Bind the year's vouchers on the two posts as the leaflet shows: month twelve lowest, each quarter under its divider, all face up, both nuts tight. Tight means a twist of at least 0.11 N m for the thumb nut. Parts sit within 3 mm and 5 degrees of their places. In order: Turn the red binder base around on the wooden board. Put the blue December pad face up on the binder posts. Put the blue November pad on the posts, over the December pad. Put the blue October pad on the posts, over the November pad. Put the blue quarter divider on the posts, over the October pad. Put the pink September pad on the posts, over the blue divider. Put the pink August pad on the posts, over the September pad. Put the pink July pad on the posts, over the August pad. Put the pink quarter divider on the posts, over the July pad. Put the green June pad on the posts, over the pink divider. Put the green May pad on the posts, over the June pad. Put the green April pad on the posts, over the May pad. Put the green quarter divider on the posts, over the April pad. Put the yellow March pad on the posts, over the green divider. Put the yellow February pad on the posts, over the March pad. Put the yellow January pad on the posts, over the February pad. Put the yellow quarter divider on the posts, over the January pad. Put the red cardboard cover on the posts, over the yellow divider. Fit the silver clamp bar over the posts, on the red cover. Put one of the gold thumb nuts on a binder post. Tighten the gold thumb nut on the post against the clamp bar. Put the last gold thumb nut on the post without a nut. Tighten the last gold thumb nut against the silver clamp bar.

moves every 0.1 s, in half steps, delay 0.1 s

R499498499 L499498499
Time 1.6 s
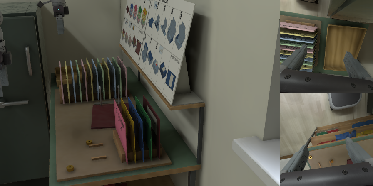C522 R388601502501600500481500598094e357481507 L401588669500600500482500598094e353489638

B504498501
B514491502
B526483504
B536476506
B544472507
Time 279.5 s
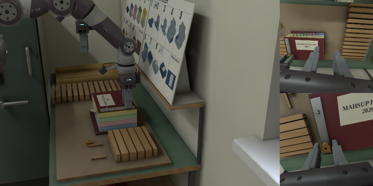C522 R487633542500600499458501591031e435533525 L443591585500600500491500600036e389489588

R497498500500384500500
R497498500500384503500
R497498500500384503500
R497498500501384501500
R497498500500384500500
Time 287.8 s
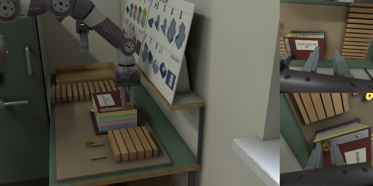C522 R488633543500600499402500520022e434534525 L443591585500600500491500600036e389489588

R493498498500616500500
R493498498500616500500
R492498500500616500500
R492498500500616500500
R493498501500616500500
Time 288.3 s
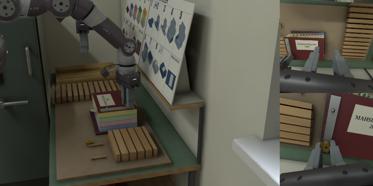C522 R488633542500600499463501593021e434534524 L443591585500600500491500600036e389489588

R496498501499616499500
R494498503499616499500
R494498503500616500500
R494498503500616500500
R494498503501616499500
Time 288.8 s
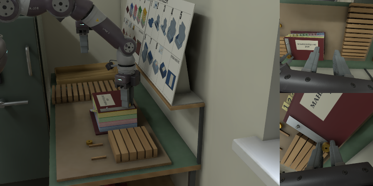C522 R488633542500600499575501566021e434534525 L443591585500600500491500600036e389489588

R494498503500616497500
R494498503499616499500
R494498503500608500500
R494498503500568500500
R494498503500524500500
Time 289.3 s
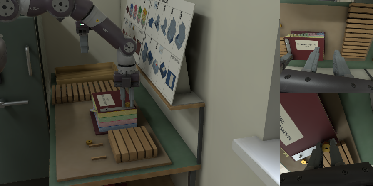C522 R488633542500600499597500478021e434535525 L443591585500600500491500600036e389489588

hold
hold
R494498503500500500514
R494498503500500500510
hold
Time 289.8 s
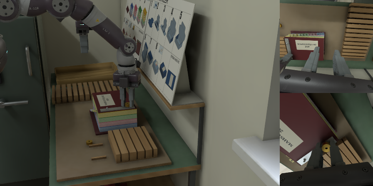C522 R487633543500600499597500475035e434534525 L443591585500600500491500600036e389489588

hold
R499498499500490500500
R499498499501450501500
R499498499501406501500
R499498501501388501500
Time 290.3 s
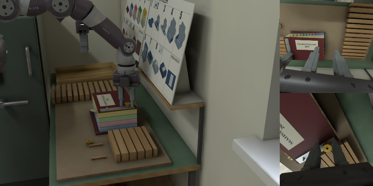C522 R487633543500600499600500502031e434535525 L443591585500600500491500600036e389489588

R499498501501384501500
R497498500501384501500
R499498499500384500500
R499498499500384500500
R497498500501384501500
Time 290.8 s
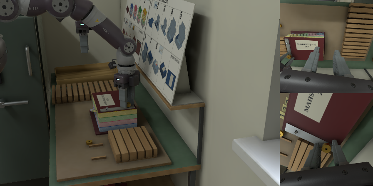C522 R487633543500600499543501590031e434535525 L443591585500600500491500600036e389489588

R497498500501384501500
R497498500501384501500
R497498500499384501500
R497498500500384500500
R497498500501384501500
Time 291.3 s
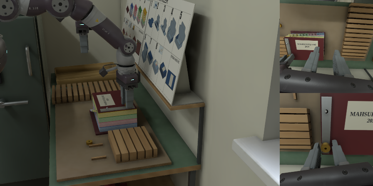C522 R487633543500600499439501579031e434534525 L443591585500600500491500600036e389489588

R499498499501384501500
R499498499500384500500
R497498500500384500500
R497498500500384500500
R497498500500384500500
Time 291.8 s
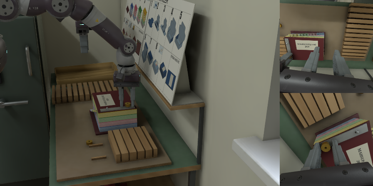C522 R487633543500600500405500470031e434535524 L443591585500600500491500600036e389489588

R497498500500384500500
R497498500501392501500
R499498499500434500500
R499498499500478500500
R497498500500496500500
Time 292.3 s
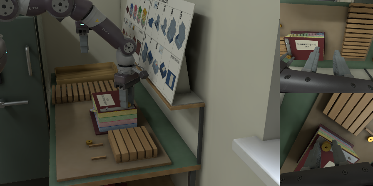C522 R487633543500600499450500413031e434535524 L443591585500600500491500600036e389489588

hold
R499498501500500500486
hold
R499496501500510500500
R497498500500550500500
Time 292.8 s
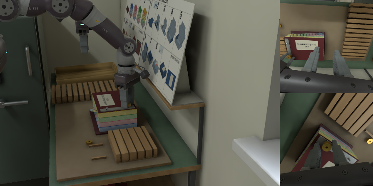C522 R487633543500600500448500414031e434535525 L443591585500600500491500600036e389489588

R497498500499592499500
R497498500499612499500
R499498501500616497500
R497498500499616499500
R497498500500616500493
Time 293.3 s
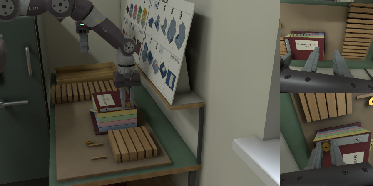C522 R488633543500600499400500498021e434535525 L443591585500600500491500600036e389489588

R496498498500616500500
R494498500500616500500
R493498498500616500500
R492498500499618499500
R492498500500618500500
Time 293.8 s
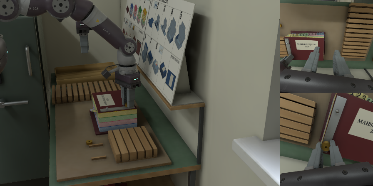C522 R488633543501600499464501593021e434535525 L443591585500600500491500600036e389489588

R490498501500616500500
R491498502500616500500
R490498504501616501500
R490498504501616501500
R491498505500616500500
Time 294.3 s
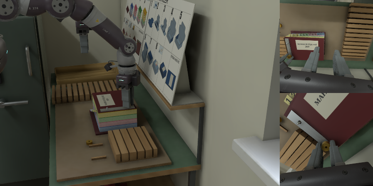C522 R488633542501600499559500581021e434535524 L443591585500600500491500600036e389489588

R491498505500616500500
R493498507500616500500
R494498508503616500500e506500503 Le503504500
R494498508501608499500
R494498508501568499500
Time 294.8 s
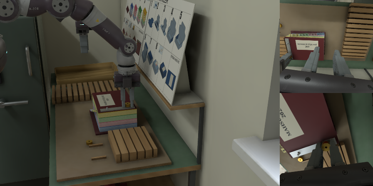C522 R488633542500600499599500486021e434534525 L443591585500600500491500600036e389489588

hold
R497498508
hold
R497498508501500501514
R497498508501500501510
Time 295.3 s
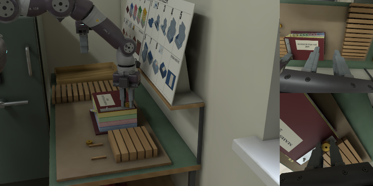C522 R487633542500600499597500476035e434535525 L442591585500600500491500600036e389489588

hold
hold
R497498497501492499500
R497498497501450499500
R497498500500406500500
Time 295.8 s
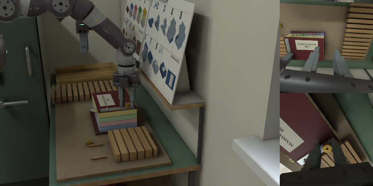C522 R487633543500600500600500492031e434534525 L442591585500600500491500600036e389489588

R499498501501388501500
R499498501501384501500
R499498499500384500500
R497496500500384500500
R497496500501384501500
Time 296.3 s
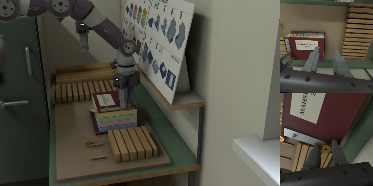C522 R487633543500600500544500590031e434534525 L443591585500600500491500600036e389489588

R497498500500384503500
R499498499499384501500
R497498500500384500500
R497498500501384501500
R497498500501384501500
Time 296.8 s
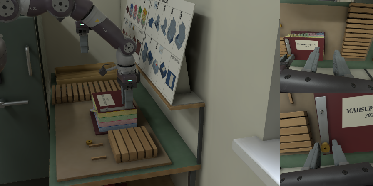C522 R487633543500600500448500585031e434535525 L443591585500600500491500600036e389489588

R499498499500384500500
R499498499500384500500
R497498500501384501500
R497498500501384501500
R497498500500384500500
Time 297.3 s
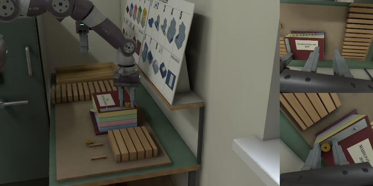C522 R487633543500600500400500491031e434535525 L443591585500600500491500600036e389489588

R497498500500384500500
R497498500500384500500
R497498500500392500500
R500498500500432500500
hold
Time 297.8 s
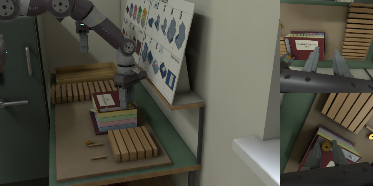C522 R487633543500600499450499413031e434535525 L442591585500600500491500600036e389489588

hold
R497498500
R497498500500500500486
R497496500
R497496500501508499500
R497496500501550499500
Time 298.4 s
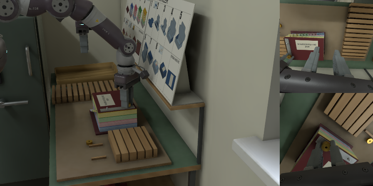C522 R487633543500600499450499413022e434534525 L442591585500600500491500600036e389489588

R497496500500594500493
R497496500500612500504
R497496500499616499500
R496496498499616499500
R496496498500616500500
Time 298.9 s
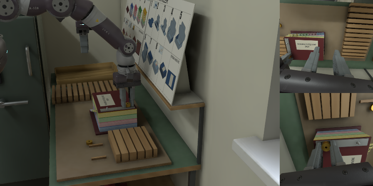C522 R488633543501600500400501498022e434534525 L443591585500600500491500600036e389489588

R494496497500616500500
R493496498499616501500
R493496498499616501500
R492496500500616500500
R492496500500616500500
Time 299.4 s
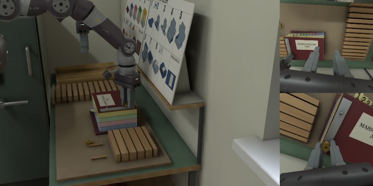C522 R488633543501600500444501583022e434534524 L443591585500600500491500600036e389489588

R492496500499616501500
R493496501500618500500
R496498501500616500504
R496498501500616500500
R496498501500616500500
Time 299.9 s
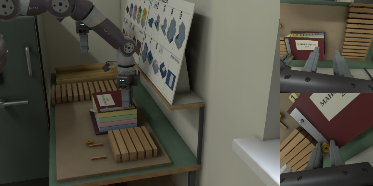C522 R488633542500600500549500587021e434535524 L443591585500600500491500600036e389489588

R496498501500616500500
R496498501499616499500
R494498503499616499500
R494498503500608500500
R494498503500568500500
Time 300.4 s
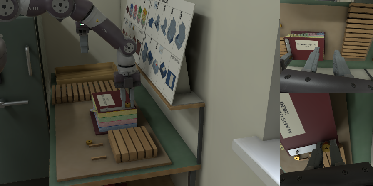C522 R488633543500600499600500496021e434535524 L443591585500600500491500600036e389489588

hold
hold
hold
R494498503500500500515
R494498503500500500510
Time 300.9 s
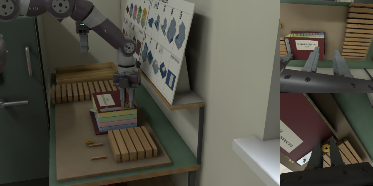C522 R487633543500600499597500475034e434535524 L443591585500600500491500600036e389489588

hold
R497498500
R499498499500472500500
R499498499501426501500
R497498500501394501500
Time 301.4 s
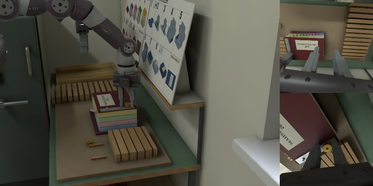C522 R487633543500600500600500502031e434535525 L443591585500600500491500600036e389489588

R497498500501384501500
R497498500500384500500
R499498499500384500500
R499498499501384501500
R497498500501384501500
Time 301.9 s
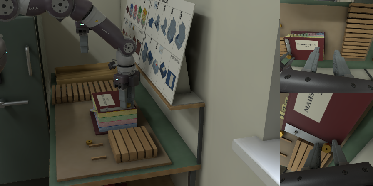C522 R487633543500600500543500590031e434535524 L442591585500600500491500600036e389489588

R497498500501384501500
R497496500500384500500
R499496499500384500500
R497498500501384501500
R497498500501384501500
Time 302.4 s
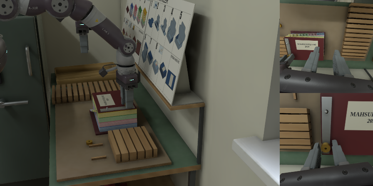C522 R487633543500600500439500579031e434535524 L442591585500600500491500600036e389489588

R499498501500384500500
R500498500500384500500
R497498500500384500500
R497498500500384500500
R497498500500384500500
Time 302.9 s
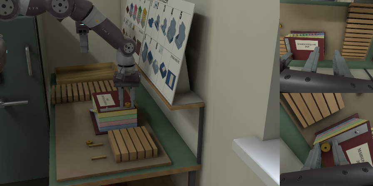C522 R487633543500600499402500480031e434535525 L443591585500600500491500600036e389489588

R499498499501384501500
R499498499501384501500
R497498500500410500500
R497498500500458500500
Re506496500 Le503504500
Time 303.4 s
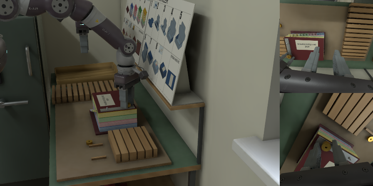C522 R487633543500600499450499413031e434535525 L443591585500600500491500600036e389489588

R499498499501500499500
R497498500
hold
R499498501500500500486
hold
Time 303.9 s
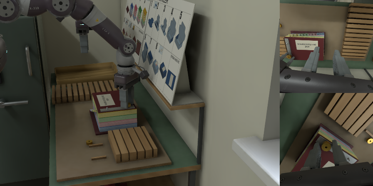C522 R487633543500600500451500413022e435534525 L442591585500600500491500600036e389489588

R499498501500528500500
R499498501500574500500
R500498500499606499500
R500498500499616499493
R497498500499616499504
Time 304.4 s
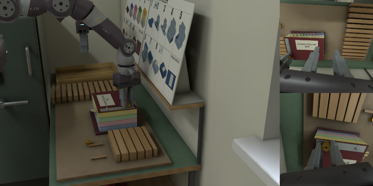C522 R487633543500600500406500466022e435534525 L443591585500600500491500600036e389489588

R497498500500616500500
R496498498500616500500
R496498498499616499500
R494498500500616500500
R494498500500616500500
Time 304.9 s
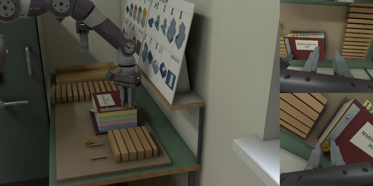C522 R488633543501600500435500576022e435534525 L443591585500600500491500600036e389489588

R493498501500616500500
R493498501500616500500
R493498501500616500500
R491498502500616500500
R493498504500616500500
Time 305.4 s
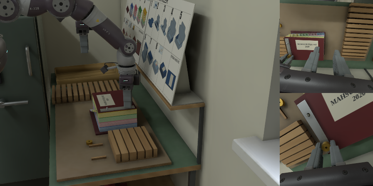C522 R488633542501600499529500596023e434534525 L443591585500600500491500600036e389489588

R497498503500616500500
R499498501500616500500
R500498500500618500504
R497498500500618497504
R497498500499616499500
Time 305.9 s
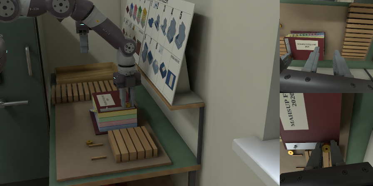C522 R488633543501600500600499506022e434534525 L443591585500600500491500600036e389489588

R497498500500590500500
R496498498500544500500
hold
hold
hold
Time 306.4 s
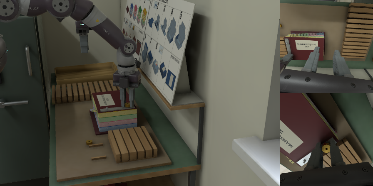C522 R488633543501600500597499476022e434534525 L443591585500600500491500600036e389489588

hold
R494498500499500501514
R494498500499500501509
hold
hold
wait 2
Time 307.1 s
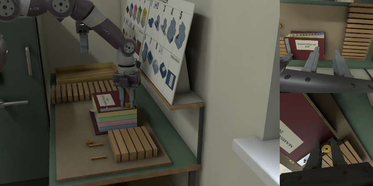C522 R487633543500600500597500476031e434535525 L443591585500600500491500600036e389489588

R499498499500474500500
R499500499500430500500
R497498500501400501500
R497498500501392501500
R499498499501392501500
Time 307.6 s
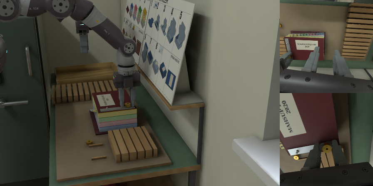C522 R487633543500600500592500540031e434535525 L443591585500600500491500600036e389489588

R499498499500392500500
R499498501500392500500
R499498501501390501500
R497496500501390501500
R497498500500392500500
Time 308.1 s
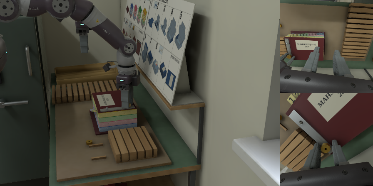C522 R487633543500600500512500599031e434535525 L443591585500600500491500600036e389489588

R497498500500416500500
R499498499500460500500
hold
hold
hold
R497496500500500500486
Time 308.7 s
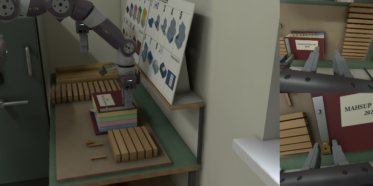C522 R487633543500600500474500596031e434535525 L443591585500600500491500600036e389489588

R497496500500508500500
R497496503500550500500
R496496501500592500500
R496498501501610499493
R497498503499614499500
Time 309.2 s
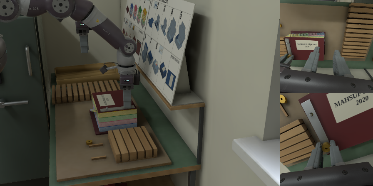C522 R487633543500600500520500598022e434535524 L443591585500600500491500600036e389489588

R499498501499616499500
R499498501499608499500
R497498500500566500500
R497498500500524500500
hold
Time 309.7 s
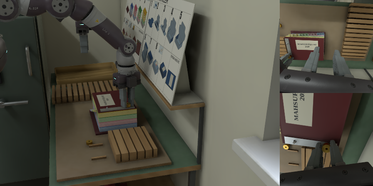C522 R487633543500600500586500551022e434535525 L443591585500600500491500600036e389489588

hold
R497498500500522500500
R497498500500538500500
R499498499500528500504
R497498497
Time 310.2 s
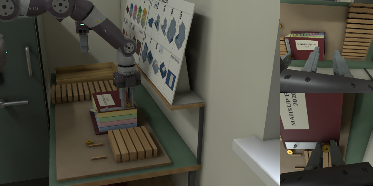C522 R487633543500600500594500534022e434535525 L443591585500600500491500600036e389489588

hold
hold
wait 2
R496498498499522499500
R496498498499540499500
R496498498500530500500
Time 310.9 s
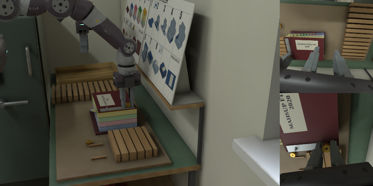C522 R487633543501600500597499523023e434535525 L443591585500600500491500600036e389489588

hold
hold
R496498498499520501500
R496498498499538501500
R496498498500528500500
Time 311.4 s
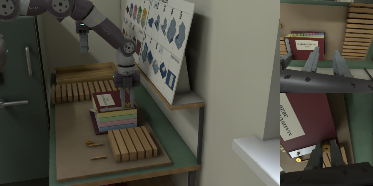C522 R488633543500600500600500504022e434535525 L443591585500600500491500600036e389489588

R496498498500510500500
hold
hold
R494498500500500500517
hold
